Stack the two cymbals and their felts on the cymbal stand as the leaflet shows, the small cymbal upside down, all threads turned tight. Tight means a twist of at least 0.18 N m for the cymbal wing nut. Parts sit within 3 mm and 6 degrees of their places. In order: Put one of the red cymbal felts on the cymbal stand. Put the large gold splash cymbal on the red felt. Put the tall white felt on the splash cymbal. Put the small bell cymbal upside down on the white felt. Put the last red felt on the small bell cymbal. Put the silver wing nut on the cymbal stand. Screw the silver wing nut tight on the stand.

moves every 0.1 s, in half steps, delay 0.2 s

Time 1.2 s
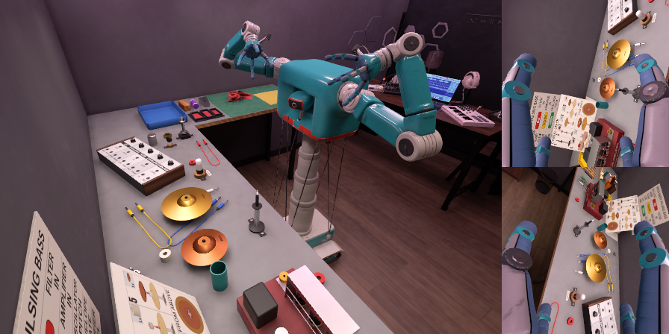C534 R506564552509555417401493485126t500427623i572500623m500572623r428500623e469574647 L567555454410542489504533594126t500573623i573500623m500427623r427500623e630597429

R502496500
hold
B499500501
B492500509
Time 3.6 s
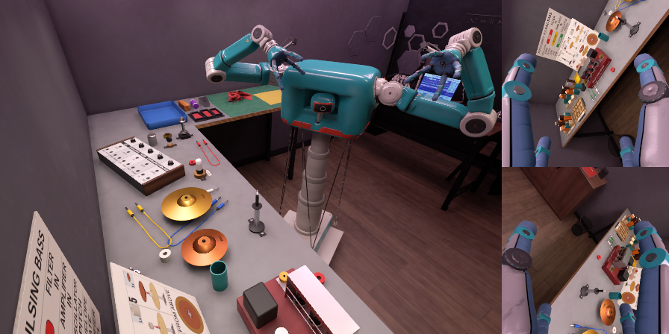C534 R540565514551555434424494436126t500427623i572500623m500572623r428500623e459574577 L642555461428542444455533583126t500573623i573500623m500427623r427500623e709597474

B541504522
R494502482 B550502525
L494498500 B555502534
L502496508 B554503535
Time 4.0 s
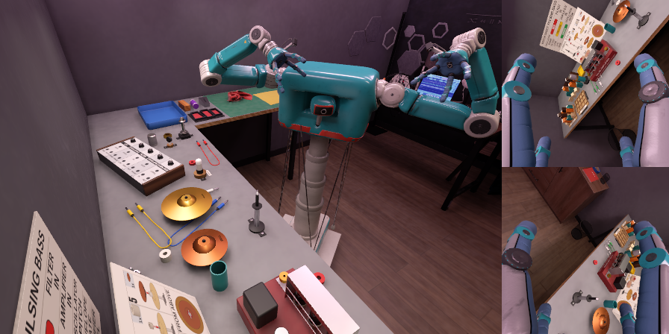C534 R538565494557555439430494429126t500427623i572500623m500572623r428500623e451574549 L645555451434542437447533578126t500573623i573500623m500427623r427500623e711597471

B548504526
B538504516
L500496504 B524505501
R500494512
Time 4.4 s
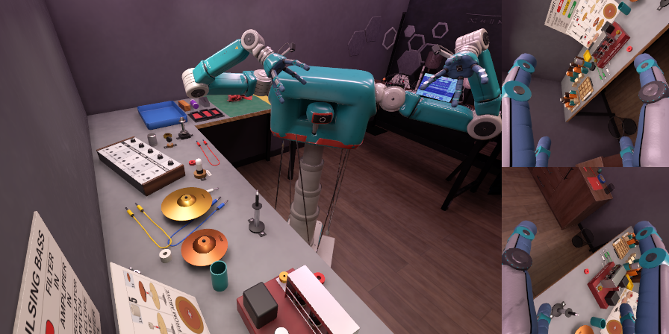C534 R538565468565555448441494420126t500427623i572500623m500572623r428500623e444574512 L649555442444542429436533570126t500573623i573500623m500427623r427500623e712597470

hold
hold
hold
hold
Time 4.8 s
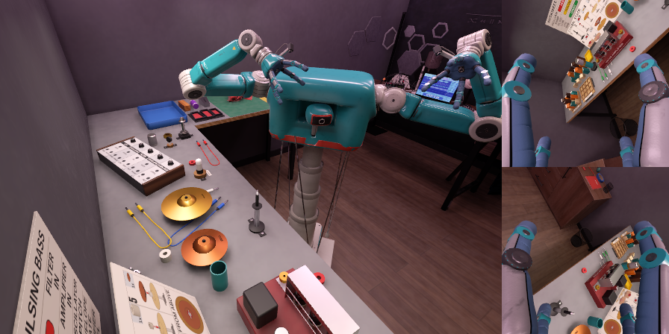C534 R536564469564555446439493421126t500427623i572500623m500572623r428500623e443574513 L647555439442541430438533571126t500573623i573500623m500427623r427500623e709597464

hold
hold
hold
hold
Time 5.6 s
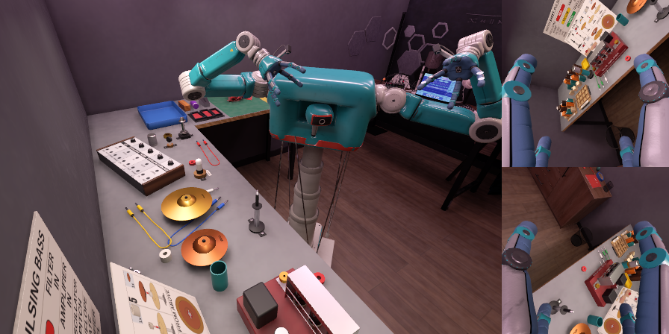C534 R530566467564555446439494421126t500431624i570500624m500570624r430500624e441578517 L639554442429540442445521581125t500570623i569500624m500431624r431500624e708597463

R430526477t500508499i490500499m500490499r510500499 L421474555543548539500t500492500i489500500m500511500r511500500
R430526481500500502500t500506500i489500500m500489500r511500500 L433466557547546539500t500494500i489500500m500511500r511500500
R430528485t500505500i489500500m500489500r511500500 L443460559551544537500t500495500i489500500m500511500r511500500
R428528485500500502500t500505500i488500500m500488500r512500500 L453456555553542533500t500495500i489500500m500511500r511500500
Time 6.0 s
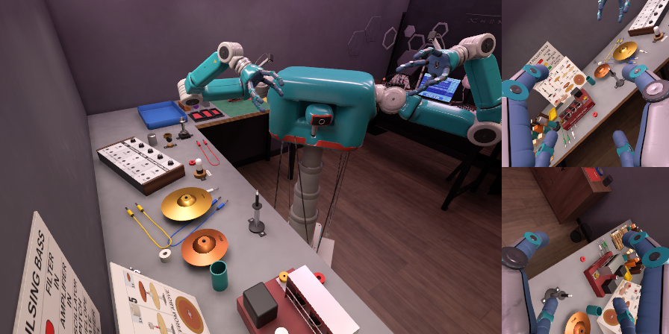C534 R514573462564555446439494421098t500443623i555500623m500555623r445500623e436587527 L620549454405527483477480595098t500557624i555500624m500445624r445500624e705598457

R430528485500500504500t500506500i489500500m500489500r511500500 L465450549555540531500t500494500i489500500m500511500r511500500
R430528487t500507500i489500500m500489500r511500500 L473446543559538529500t500492500i489500500m500511500r511500500
R430530491502500504500t500508500i488500500m500488500r512500500 L481444534560536525500t500492500i495500500m500505500r505500500
R428530493502500504500t500509500i488500500m500488500r512500500 L484440526562534523500t500491500i495500500m500505500r505500500
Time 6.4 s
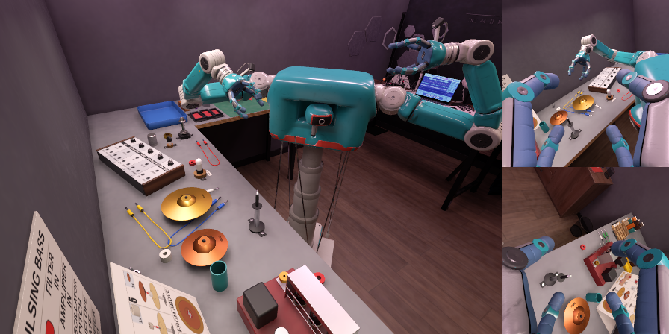C534 R499580459563556446439492421079t500450623i542500623m500542623r458500623e434594535 L611538466402502519514440579079t500550624i543500624m500458624r458500624e700599451

R430530495502500504500t500509500i495500500m500495500r505500500 L488440514564534521500t500491500i496500500m500504500r504500500
R430532499504500506500t500512500i495500500m500495500r505500500 L490442504564532517500t500498499i494500499m500506499r506500499
R430534501504500506500i498500500m500498500r502500500 L492442492566532515500t500489498i480500495m500520495r520500495
R430532505504500506500t500506498i487500496m500487496r513500496 L492444484566530513500t500496499i495500499m500505499r505500499
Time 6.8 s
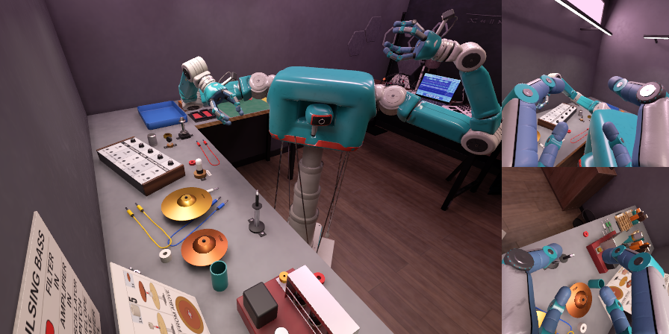C534 R483587457561559448440492420058t500461623i533500624m500533624r467500624e434598542 L608524469411473537540416536064t500540623i537500623m500463623r463500623e695599446

R432534509504498508500t500503500i498500500m500498500r502500500 L488450474568530509500t500487497i487500496m500513496r513500496
R434534513506498508500t500507499i491500498m500491498r509500498 L485454466568530507500t500501501i509500502m500491502r491500502
R434534519506500510500t500514496i485500494m500485494r515500494 L483460456570526505500t500503501i509500502m500491502r491500502
R434534523506500510500t500501501i504500501m500504501r496500501 L479466446570524503500
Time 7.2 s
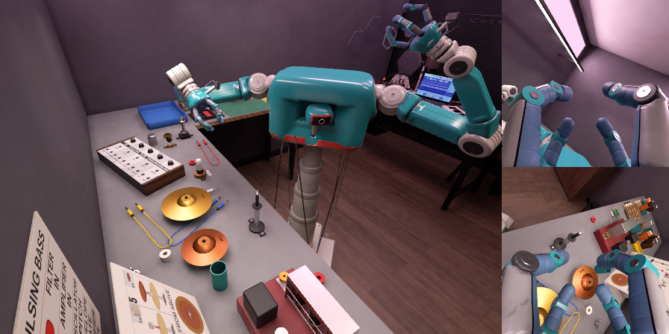C534 R467595459559564451441492419044t500469623i527500622m500527622r473500622e434599546 L606513463423447535549415479043t500531621i526500621m500474621r474500621e690599442

R439534529508500510500t500496501 L473476440570524501500
R441536533508500512500 L467486435572522501500
R445536539508500512500 L461498429574520497500
R449534545508500512500 L457508429572518495500
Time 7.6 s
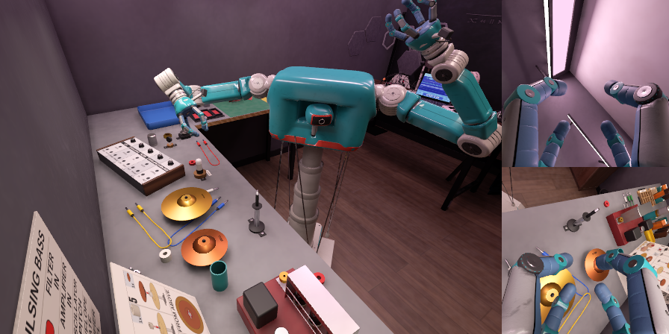C534 R453604465554571454442492419044t500470623i528500623m500528623r472500623e433599553 L600508449429431514542442430059t500536623i536500623m500464623r464500623e687597440

R453534551510498514500 L453520425572516493500
R457534555512498514500 L447534423574514491500
R463532559510500514500 L447548425572510489500
R469530563510500514500 L449558433568506487500
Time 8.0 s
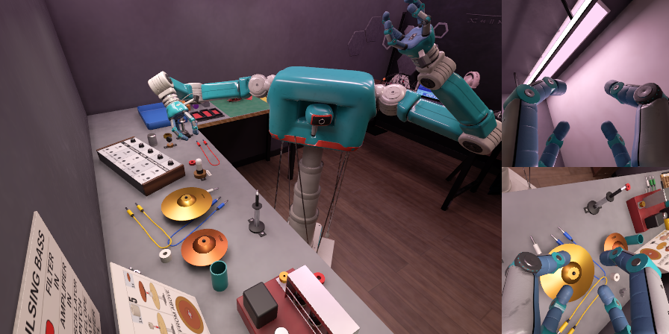C534 R442612476547579461443493418047t500469623i530500623m500530623r470500623e433597562 L589513431425435485529488405059t500536623i536500623m500464623r464500623e685593438

R473528567512498516500 L451566441566502485500e488486490
R477528568514498516500 L451574445564500485500e486488488
R481528568514498516500 L455584453560498483500e488482492
R483526570512500516500 L461590461558496479500e492480494
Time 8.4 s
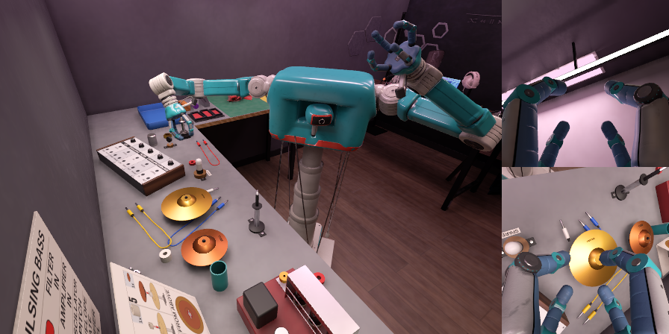C534 R435620490538587468445493417047t500469623i530500623m500530623r470500623e435594573 L578529416419457459528534410059t500536623i536500623m500464623r464500623e682589436

R487524572512500516500 L471594473556496477500
R489528574514498516500 L478598482554492473500
R491530572514498516500 L488602490551490471500
R491532568514500516500 L498604500549488469500
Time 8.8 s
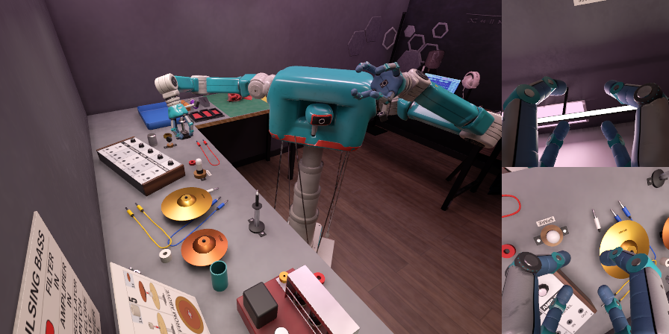C534 R432626506527594477446495416047t500469623i530500623m500530623r470500623e439595585 L571552409418493444540562433059t500536623i536500623m500464623r464500623e681585435

R491538566512500514500 L510604510547486465500
R491542564512498514500 L516602518545484461500
R491548560512498514500 L522600524543484459500
R491554554512498514500 L528600525541484459500
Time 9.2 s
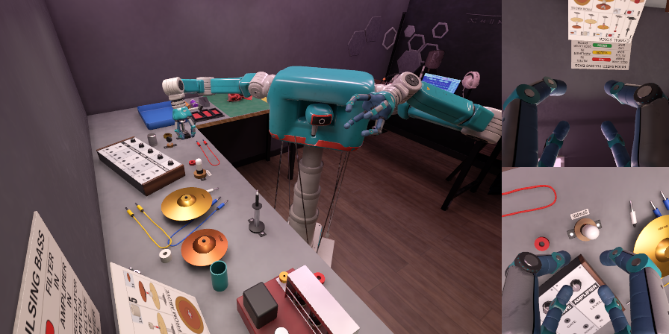C534 R429635521516598486447497415047t500469623i530500623m500530623r470500623e444600595 L573577410428535440563569463059t500536623i536500623m500464623r464500623e679582434

R495558548512500514500 L531598527541484459500
R495564540512500514500 L531596527541484457500
R495570530510500512500 L531596527541482457500
R498570522508500510500 L528594525541482461500
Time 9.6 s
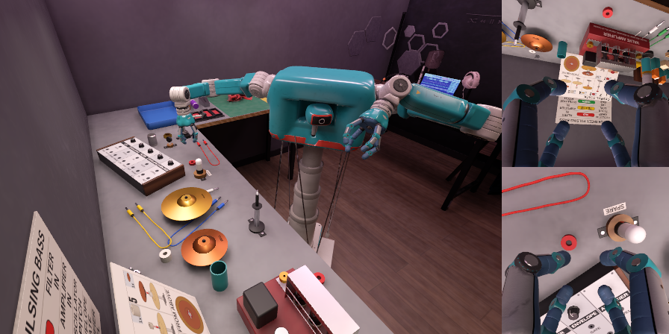C534 R427648532505600495448499415047t500469623i530500623m500530623r470500623e449604602 L580600417452572450585552492059t500536623i536500623m500464623r464500623e675580432

R500560514506500508500 L524582520535486467500
R500546506 L518560514526490476500
R500524502 L508532508514494488500
L502508504504498496500
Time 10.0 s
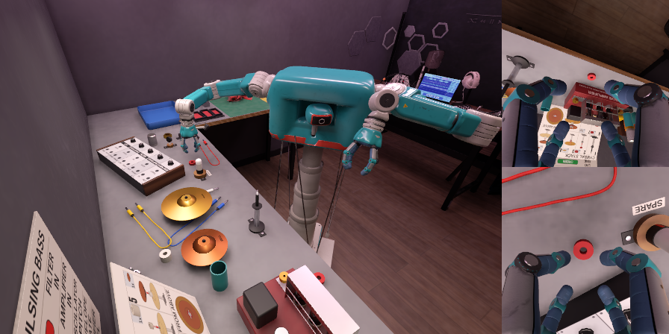C534 R427662535500600500448500415047t500469623i530500623m500530623r470500623e452607604 L587619422477592467595529513059t500536623i536500623m500464623r464500623e669584429

hold
L500496500
hold
hold
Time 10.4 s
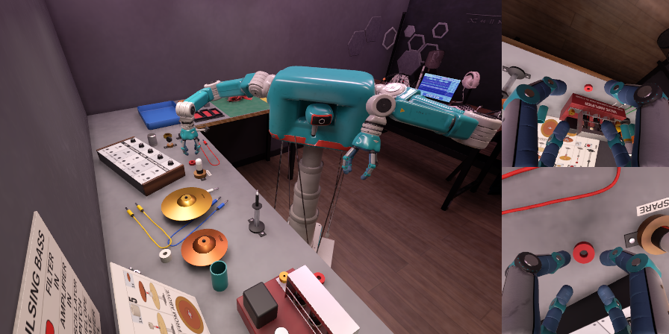C534 R427663536500600500448500415047t500469623i530500623m500530623r470500623e452608604 L587620422479593469595526515059t500536623i536500623m500464623r464500623e668584429

R500496502 L500496500
hold
R500496500 L500496502
L500496502
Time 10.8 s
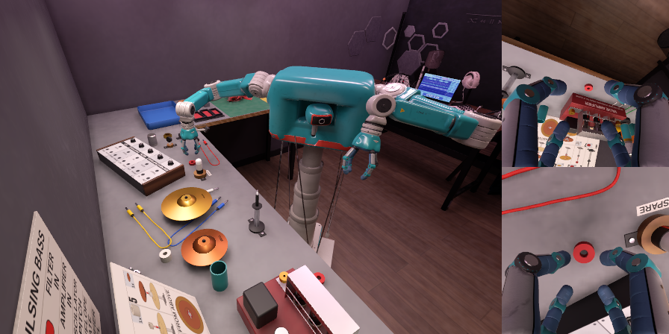C534 R427663536500600500448500415047t500469623i530500623m500530623r470500623e452608604 L587620422479593469595527515059t500536623i536500623m500464623r464500623e668584429

hold
hold
R498522502
R496548502
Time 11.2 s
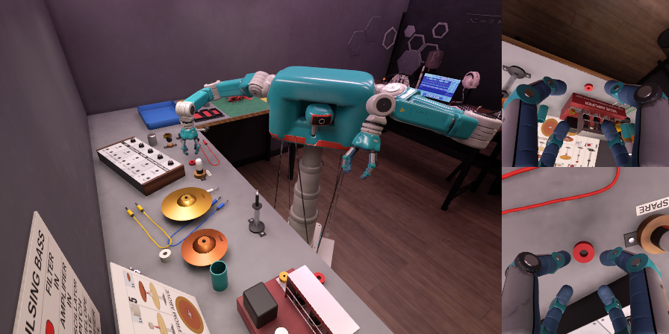C534 R427663536500600500448500415047t500469623i530500623m500530623r470500623e452607604 L587620422479593469595527515059t500536623i536500623m500464623r464500623e668584429

R496560502502498500500
R496558502
R498546502
R500532502
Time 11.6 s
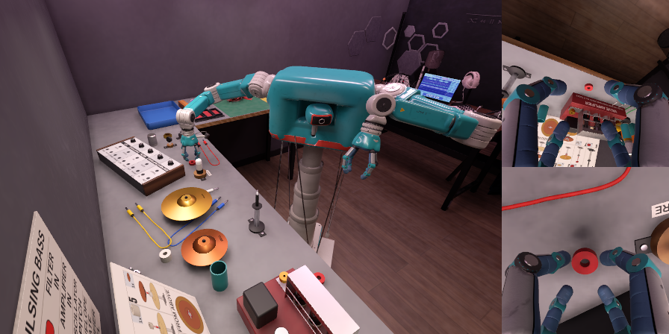C534 R426675536500600501449501414047t500469623i530500623m500530623r470500623e452612602 L587620422479593469595527515059t500536623i536500623m500464623r464500623e668584429

R502516502
hold
hold
R500498500t500503500i496500500m500496500r504500500
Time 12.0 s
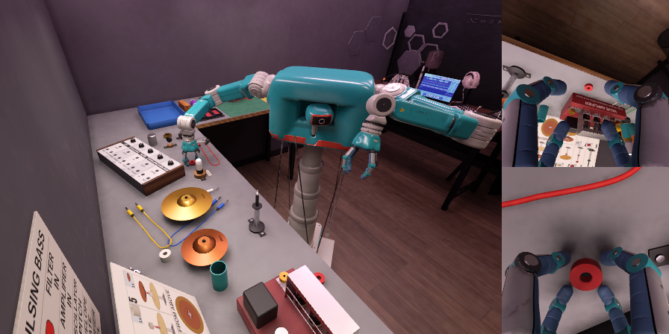C534 R426679536500600500449500414047t500469623i530500623m500530623r470500623e453614602 L587620422479593469595527515059t500536623i536500623m500464623r464500623e668584429

Rt500511500i488500500m500488500r512500500
Rt500511500i488500500m500488500r512500500
Rt500509501i492500500m500492500r508500500
Rt500502498i494500497m500494497r506500497
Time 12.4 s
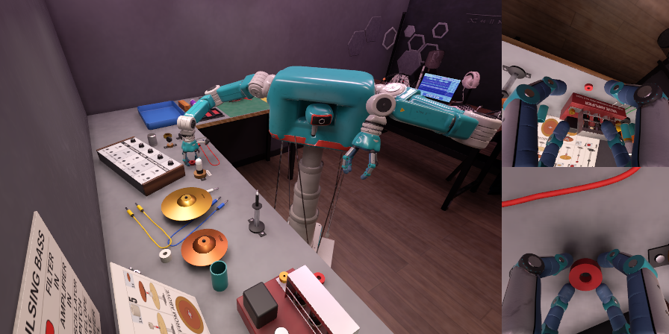C534 R426680536500600500449500414032t500477623i523500624m500523624r477500624e453614602 L587620422479593469595527515059t500536623i536500623m500464623r464500623e668584429

Rt500505497i489500495m500489495r511500495
R502492500t500508495i486500493m500486493r514500493
R502458498i487500494m500488494r513500494
R502422494498496502500t500507497
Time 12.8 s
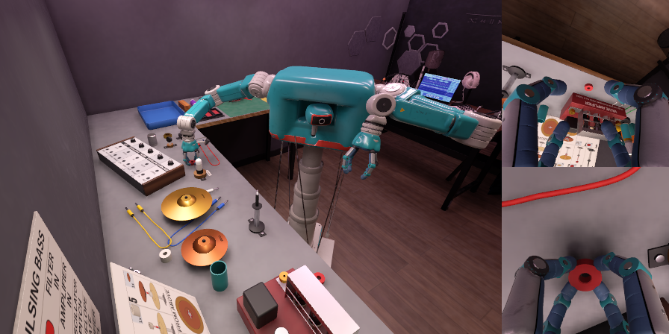C534 R426679536500600500449500414029t500478623i521500623m500521623r479500623e453614602 L587620422479593469595527515059t500536623i536500623m500464623r464500623e668584429

R508402482498488504500i488500495
R513398466498484508500r511500495
R517406446496480512500i489500495
R523418430494478516500
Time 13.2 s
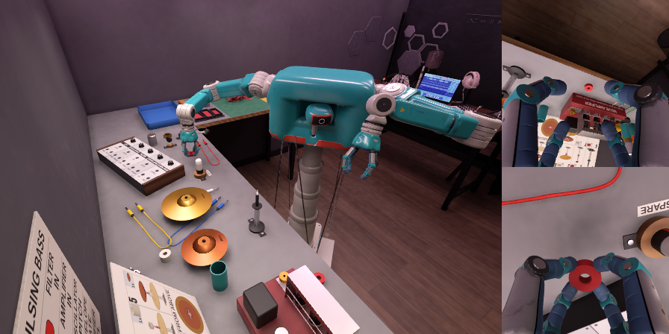C534 R427660531496600499455497411029t500479622i521500623m500521622r479500622e449606601 L587620422479593469595527515059t500536623i536500623m500464623r464500623e668584429

R526436415492474518500
R530452403490472518500
R532466397488472518500
R534478397486470516500
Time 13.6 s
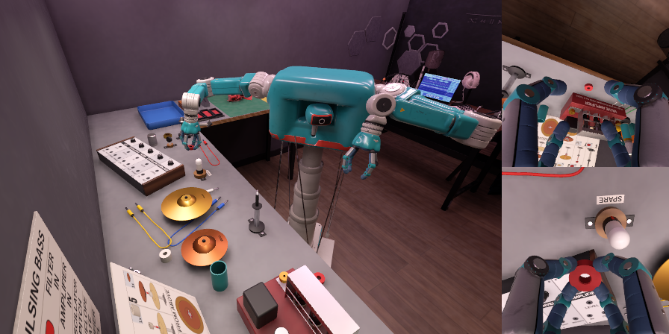C534 R433646513484598492474488404028t500479622i520500622m500521622r480500622e441598589 L587620422479593469595527515059t500536623i536500623m500464623r464500623e668584429

R538482397486468514500
R542480399486468514500e480530412
R548480401488468512500
R552480403492466508500
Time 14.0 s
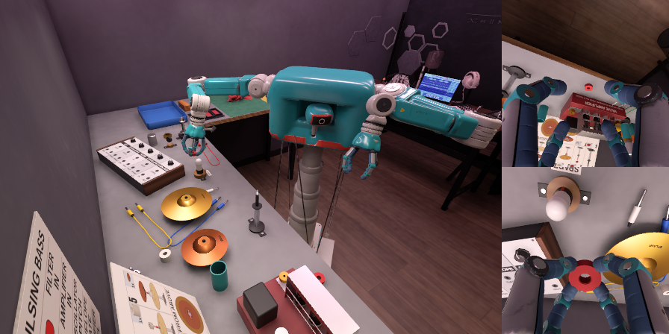C534 R441641490476594478499477403028t500479622i520500622m500521622r480500622e435597571 L587620422479593469595527515059t500536623i536500623m500464623r464500623e668584429

R556478405494466504500
R562478407496466502500
R566478413498468504500
R570476417498468504500
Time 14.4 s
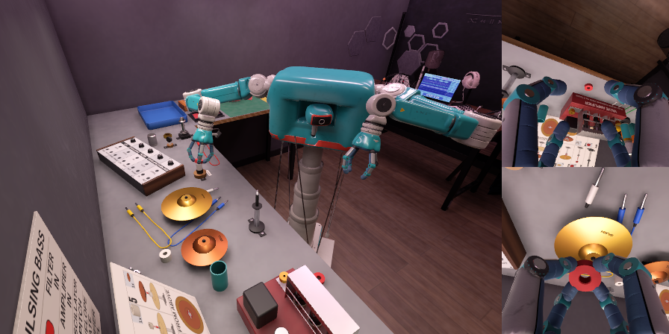C534 R453637468479592468525473407028t500479622i520500622m500521622r480500622e435606549 L587620422479593469595527515059t500536623i536500623m500464623r464500623e668584429

R574476419500468502500
R577478423504470500500
R581476426514472494500
R585476428526472492500e544458385
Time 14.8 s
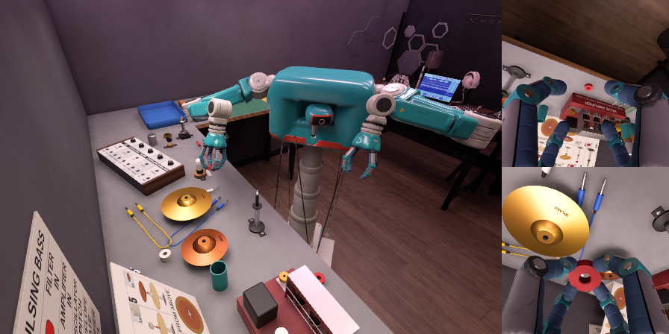C534 R470633450485592465547475415028t500479622i520500622m500520622r480500622e440608526 L587620422479593469595527515059t500536623i536500623m500464623r464500623e668584429

R589476430534474489500e550424385
R591474434536478489500e566418387
R593472440534480493500e580428396
R591476446526482496500e586436410
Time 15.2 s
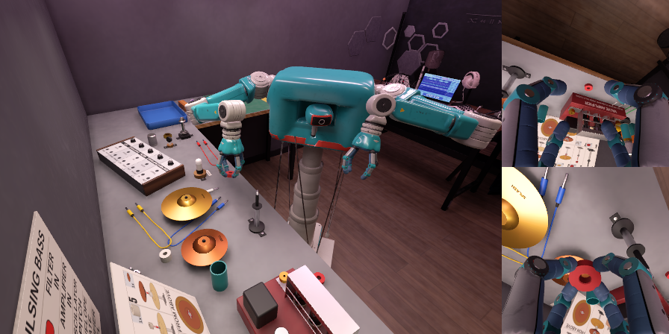C534 R489629435497599487562491422028t500479622i520500622m500520622r480500622e452595500 L587620422479593469595527515059t500536623i536500623m500464623r464500623e668584429

R577480457514488498500e573450437
R557484471t500507497i489499496m500490496r511499496e551470461
R530490487500498498500i489499496r511499496e528492479
Ri489499496r511499496
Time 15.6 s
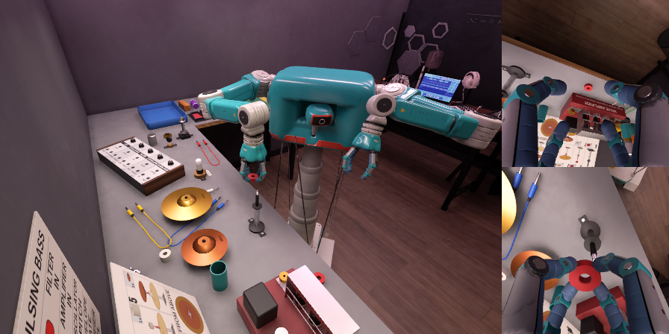C534 R506625425499600500569500428028t500479622i520500622m500521622r480500622e468584485 L587620422479593469595527515059t500536623i536500623m500464623r464500623e668584429

Ri489499495r511499495
Ri489499495r511499495
Ri489499495r511499495
Ri489498496m500489496r510498496
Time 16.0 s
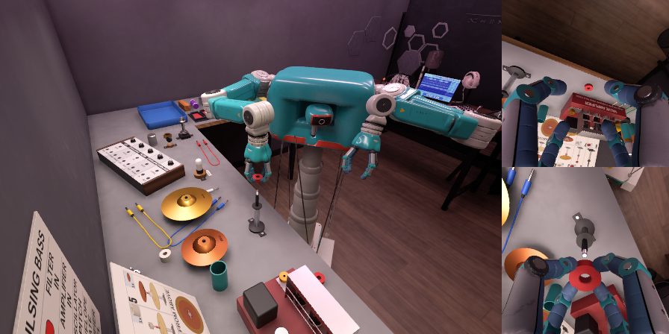C534 R507625424500600500570500428029t500479622i520500622m500521622r480500622e469584485 L587620422479593469595527515059t500536623i536500623m500464623r464500623e668584429

Ri490498496r510498496
R500496504i490498496r510498496
Ri489498496r510498496
Ri489498496r510498496
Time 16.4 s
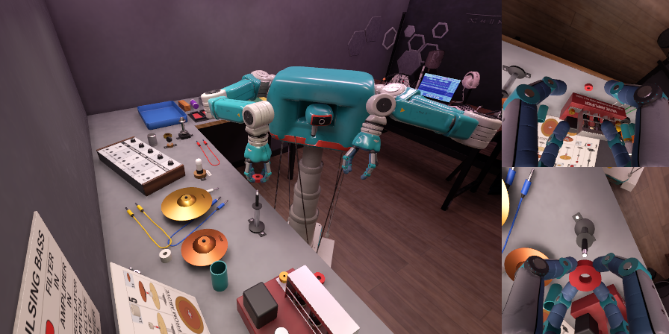C534 R507624425500600500570500428029t500479622i520500623m500521623r480500622e469584485 L587620422479593469595527515059t500536623i536500623m500464623r464500623e668584429

Ri489498495r511498495
Ri489498495r510498496
R500512502i489498495r510498496
R498538502i490498496r510498496
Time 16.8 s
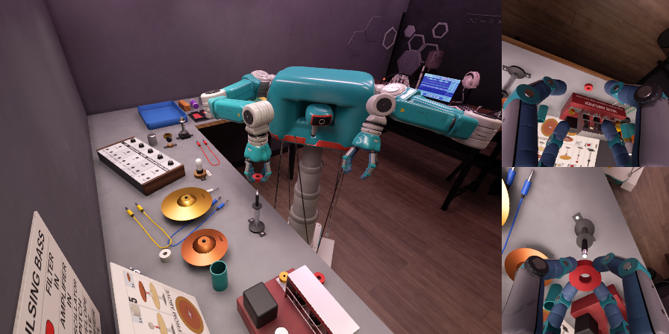C534 R507624425500600500570500428029t500479622i520500623m500521623r480500622e469584485 L587620422479593469595527515059t500536623i536500623m500464623r464500623e668584429

R498560502i490498496r510498496
R500568502i490498495r510498495
R502568502i490498495r510498495
R502568502i489498495r510498495
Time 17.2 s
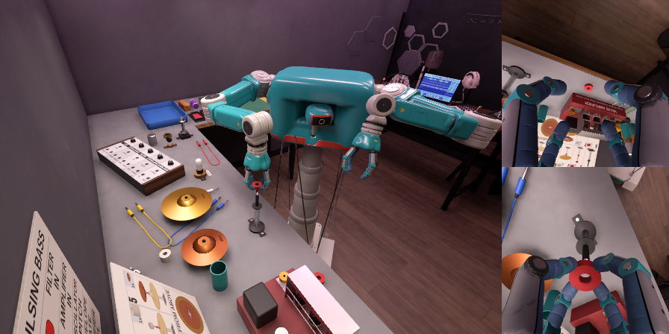C534 R507636425500600500569500428029t500479622i520500623m500521623r480500622e468591486 L587620422479593469595527515059t500536623i536500623m500464623r464500623e668584429

R500560502i489498496r510498496
R498550504t500507497i490498496r511498496
R498530504i490498496r511498496
R500512504i489498496r511498496
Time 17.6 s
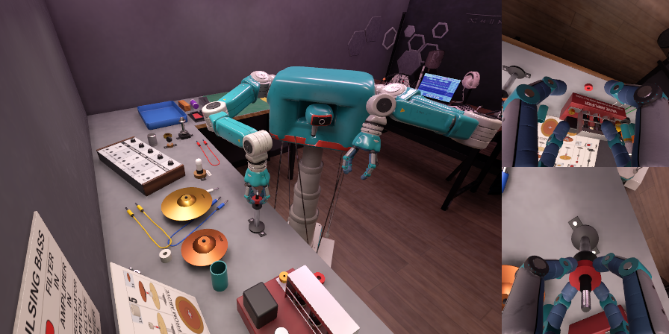C534 R507650425501600500570499428028t500479622i520500622m500521623r479500622e469598487 L587620422479593469595527515059t500536623i536500623m500464623r464500623e668584429

Ri489498495r511498495
Ri489498495r511498495
Ri489498495r511498495
Rt500503499i495499498m500494498r506499498
R500494504t500501500i500500501m500499500r500500501
Rt500498500i502500500m500501500r498500500
R500492502t500497500i503500500m500503500r497500500
